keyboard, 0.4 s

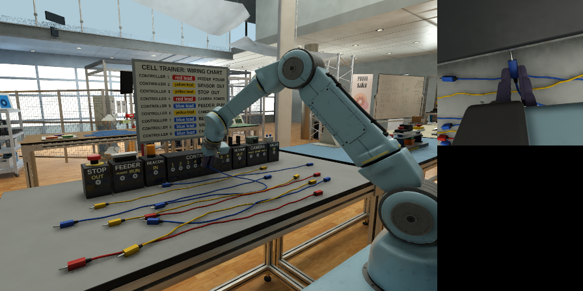R -53 232 939, -26 89 37, 82 1 57, 12. Base. Camera 293, 0 17 99, 100 1 0

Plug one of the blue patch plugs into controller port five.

> a5 w7 x12
